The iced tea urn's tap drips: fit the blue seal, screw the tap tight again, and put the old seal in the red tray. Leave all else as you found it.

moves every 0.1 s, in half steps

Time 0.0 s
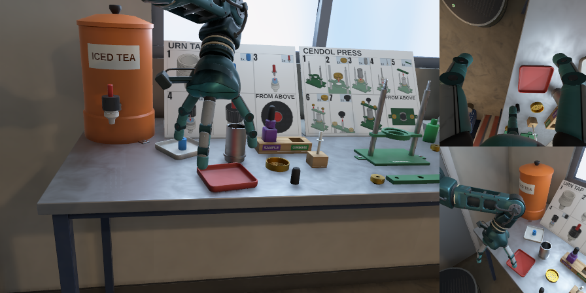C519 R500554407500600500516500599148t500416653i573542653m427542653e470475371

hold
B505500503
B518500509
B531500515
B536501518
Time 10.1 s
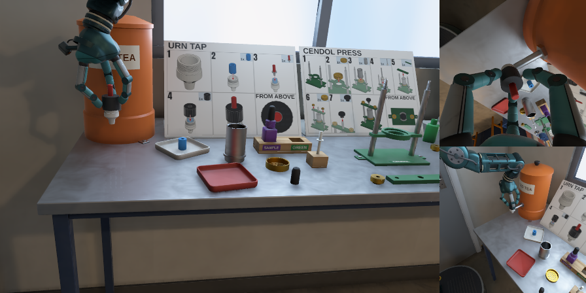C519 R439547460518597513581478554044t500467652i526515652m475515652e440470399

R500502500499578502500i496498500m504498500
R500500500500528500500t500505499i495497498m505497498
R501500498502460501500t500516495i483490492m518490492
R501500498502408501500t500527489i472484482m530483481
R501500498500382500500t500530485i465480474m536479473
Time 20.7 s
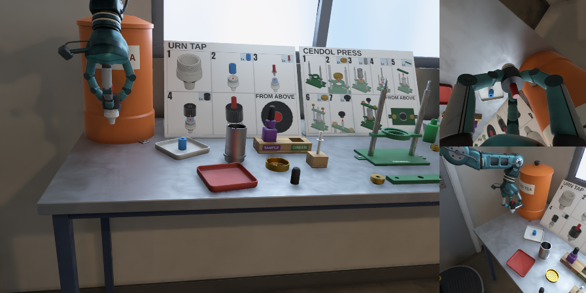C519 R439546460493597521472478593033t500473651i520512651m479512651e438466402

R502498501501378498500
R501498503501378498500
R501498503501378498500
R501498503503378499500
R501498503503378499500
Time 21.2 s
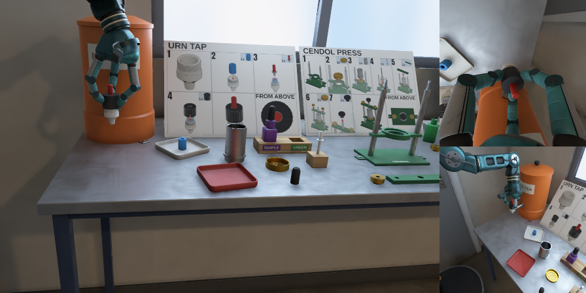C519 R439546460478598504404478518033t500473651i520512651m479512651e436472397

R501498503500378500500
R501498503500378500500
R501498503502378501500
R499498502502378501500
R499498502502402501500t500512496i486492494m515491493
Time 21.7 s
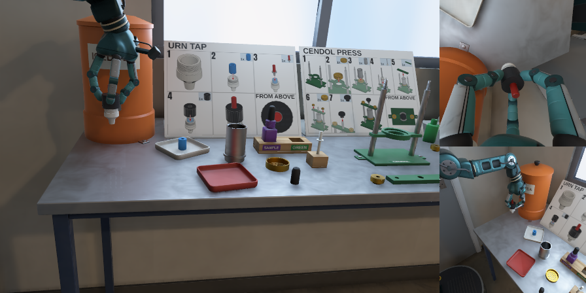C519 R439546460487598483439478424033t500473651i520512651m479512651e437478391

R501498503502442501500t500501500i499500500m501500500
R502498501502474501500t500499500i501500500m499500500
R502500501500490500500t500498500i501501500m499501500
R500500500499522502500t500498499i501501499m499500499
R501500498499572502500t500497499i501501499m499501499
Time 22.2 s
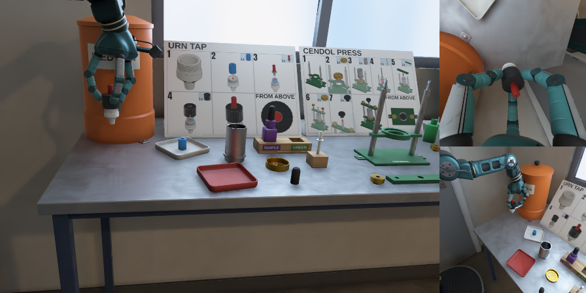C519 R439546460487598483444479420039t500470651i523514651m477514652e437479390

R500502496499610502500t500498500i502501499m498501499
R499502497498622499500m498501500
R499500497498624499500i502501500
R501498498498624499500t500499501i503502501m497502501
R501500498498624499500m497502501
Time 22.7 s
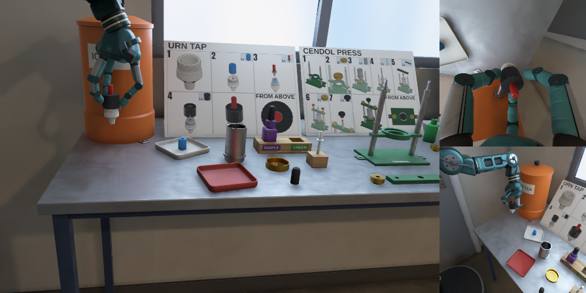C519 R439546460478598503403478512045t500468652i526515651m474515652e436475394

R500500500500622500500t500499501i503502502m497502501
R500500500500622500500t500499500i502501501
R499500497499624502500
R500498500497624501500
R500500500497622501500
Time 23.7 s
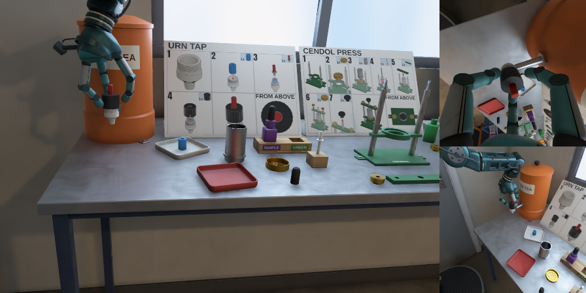C519 R439546460515598516567478571049t500467652i529516652m472516652e440468400

R501500503500624500500t500510500
R500500500501600503500t500504500m504498500
R500500500502556501500t500499500i496497500m504498500
R502500501502494501500i496497500m504498500
R503500499500432500500t500504499i497498499m503498499
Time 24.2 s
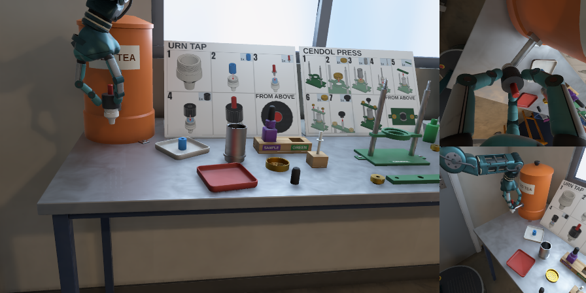C519 R439546460520598508592478534038t500470653i522513653m477513653e441472397

R503500499500392500500t500515495i486492493m515492493
R501500498501378498500t500524490i476486485m525486485
R503500499501376498500t500531484i467481477m533481477
R503498499499376497500t500533482i466480474m535480474
R502498501499378497500m535480474
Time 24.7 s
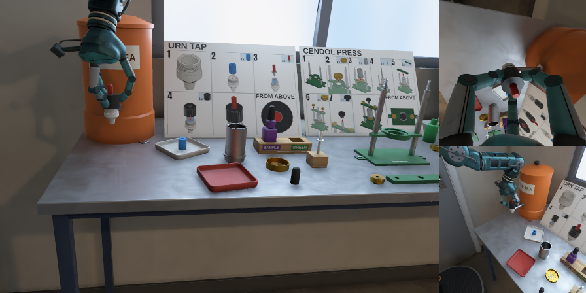C519 R439546460503597522513478597032t500474651i520512651m479512651e439467401

R502498501499376497500
R502496501500378500500
R502496501500378500500
R501498503503378499500
R501498503503376499500
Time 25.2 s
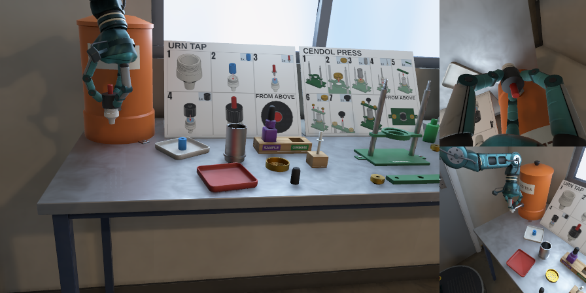C519 R439546460482598512420478556032t500474651i520512651m479512651e437469399

R501496503503378499500
R501498503500378500500
R501498503502376501500
R501498503502378501500
R499498502502378501500
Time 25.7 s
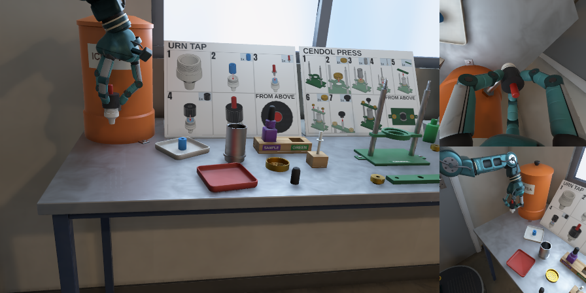C519 R439546460481598490414478455032t500474651i520512651m479512651e436476393

R499498502502378501500
R499498502502400501500
R502500501500442500500
R501500498500476500500
R501494498
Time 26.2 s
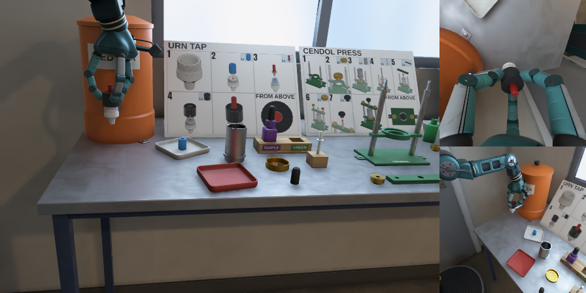C519 R439545460490598481455479413032t500474651i520511650m479512651e437479390

R501494498i466481476m535481475
hold
hold
hold
R498490499505500498500
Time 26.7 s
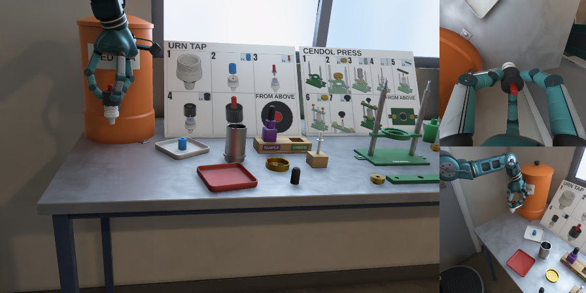C519 R439545460490598481454479414032t500474651i520511651m479512651e437479390

R499476497508500498500
R500454496i466482476m535481474
R499436497503500499500
R502436496i466482476m535481474
R504450493500502500500i466482476m535481475
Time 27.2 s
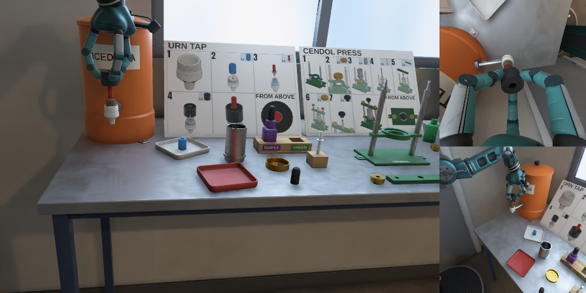C519 R439532459491599486454484413032t500474651i520512650m479512651e437482387

R510470481501508498500i466482476m535481475
R516490466502514496500i466482476m535481474
R520516450502520496500i466482476m535481474
R520536441502524496500i466482476m535481474
R511564438502526496500i466482477m535481475
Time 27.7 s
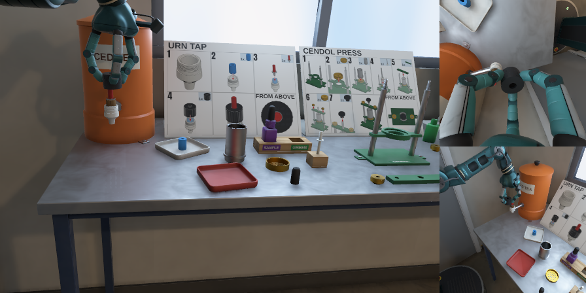C519 R444534448492599490440487421032t500474651i520512650m479512651e438488377

R499586443501526498500i466482477m535481475
R484606450500524500500i466482476m535481474
R474614459499520502500i466482476m535481474
R469618465498516504500i466482477m535481475
R467614473497512505500i466482477m535482475
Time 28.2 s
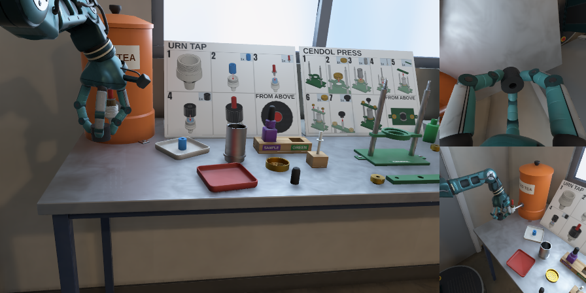C519 R438562437489599490427485433032t500474651i520512651m479512651e436494365

R474598481497508505500i466482477m535482475
R484576491i466482477m535482475
R495550497i466482477m535482475
R497530501i466483477m535482475
R500512500i466483477m535482475
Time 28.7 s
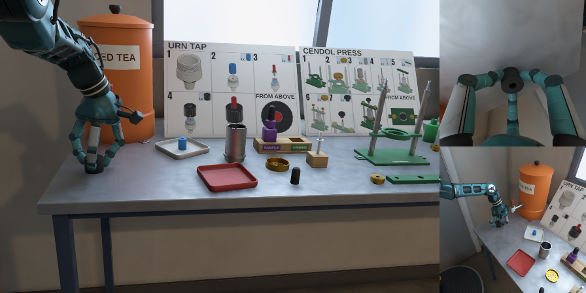C519 R435577435486599490426483435032t500474651i520512650m479512651e435492369

Ri466483477m536482475
Rt500532482i466483477m535482475
Ri466483477m535482475
Rt500525488i473486484m528486483
Rt500509497i490495496m511495496
Rt500499500i500500501m500500501
Rt500499500i501500500m499500500
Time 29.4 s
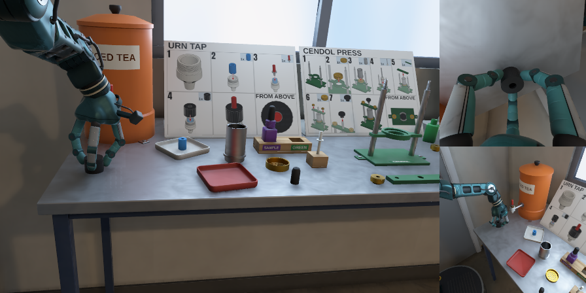C519 R435577435486599490426483435036t500472652i521512651m478513652e435492369

Rt500499500i501501500m499501500
Rt500498499i501501499m499501499
Rt500495500i505503500m495503500
Rt500494500i507504500m493504500
Rt500496501i506504501m494503501
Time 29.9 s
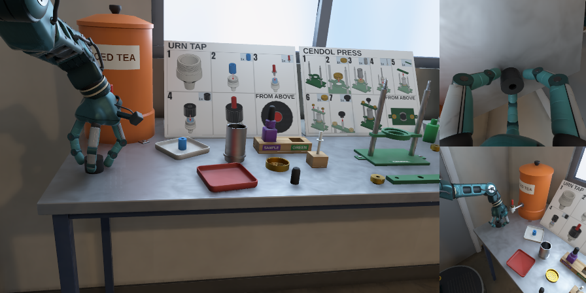C519 R435578435486599490426483435048t500466652i527516651m472516652e435492369

Rt500499501
R500496500i502501501
R500478500
R500458500t500502500i499499501m502499500
R503434506501500498500t500505500i494496500m507496500
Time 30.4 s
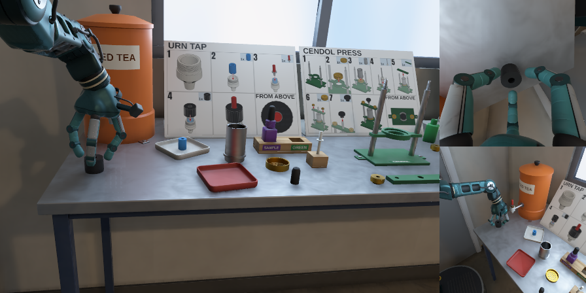C519 R435572435487599490426483435050t500467652i529517652m471517652e435493367

R510416512504498497500t500505500i495497500m504498500
R520400527506492494500t500505500i496498500m504498500
R528390540507488490500t500505500i496498500m504498500
R530384555510486490500t500504499i495497499m505497499
R525390559510482490500t500514494i482490492m518490492
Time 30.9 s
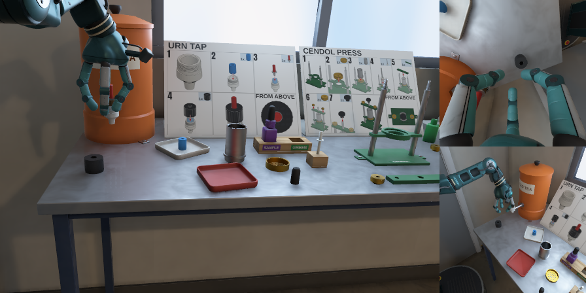C519 R441545445494600497431493428033t500475652i521512652m479512652e436493367

R510408566507478490500t500502499i498499499m502499499
R494430571506476492500t500509497i490494495m510494495
R483464561505478496500t500494503i508505504m492505504
R483492545502484496500
R489512526501490498500
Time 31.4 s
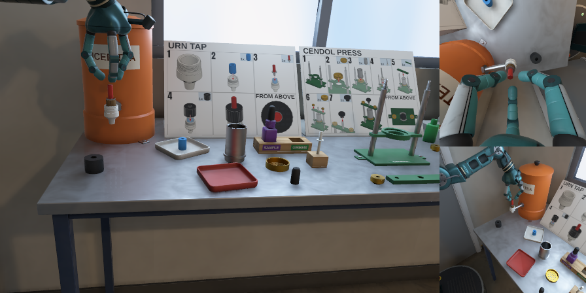C519 R440533459500600500444500417028t500477652i519511651m481511651e435487379

R494516511
R497512501t500499501
hold
hold
hold
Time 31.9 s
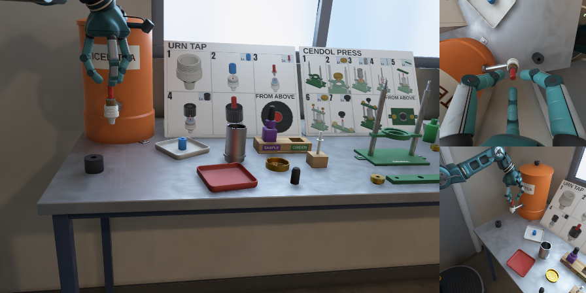C519 R439535460500600500445500416032t500475653i521512652m479512652e434486380

R500522500
R503542499
R503550499
R500544500t500503500i498499501m501499501
R500536500t500506500i496498501m503498501
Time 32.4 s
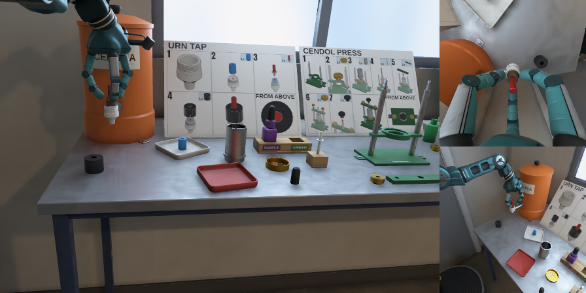C519 R439545460500600500445500416031t500477653i521512653m479512653e434487379

R500526500i496498500m504498500
R499512502t500506500i495497500m505497500
Rt500506500i495497500m505497500
Rt500506500i495497500m505497500
Rt500501500i497498500m503499500
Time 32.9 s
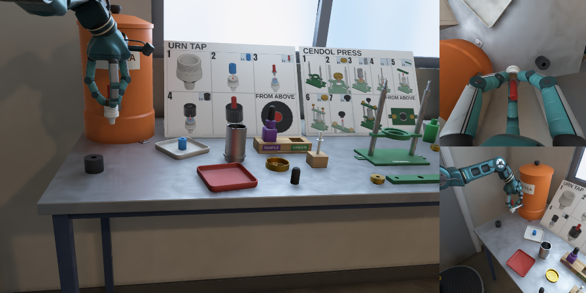C519 R439547460500600500445500416018t500484654i516509654m484509654e434486379

R501498498t500504497i493496496m506497496
R500482500t500508495i488493493m511494493
R500464500t500512494i485491491m515492491
R505454496i486492492
R513460489500496500500m513492493
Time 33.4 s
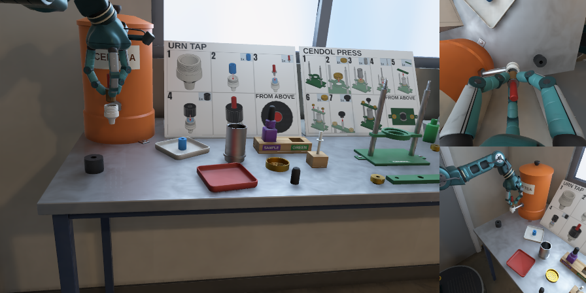C519 R440540459500600501445500416016t500485652i514508652m485509652e434487379

R529480475500492500500
R548504462500488500500
R564530453499484502500
R570552454499482502500
R566580470500482500500
